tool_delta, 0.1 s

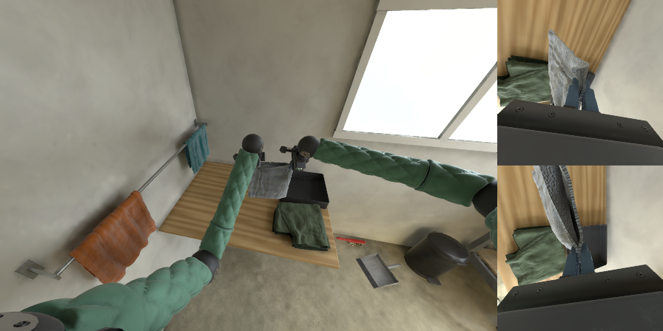R 217 525 672, -11 86 50, 5 -50 86, 5. L 43 524 685, 13 86 49, 5 -50 86, 7. Base. Head 9 37. Camera 1705, 0 61 79, 100 0 0

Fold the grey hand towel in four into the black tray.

R500500499500500500495 L500500500500500500499 B527484489
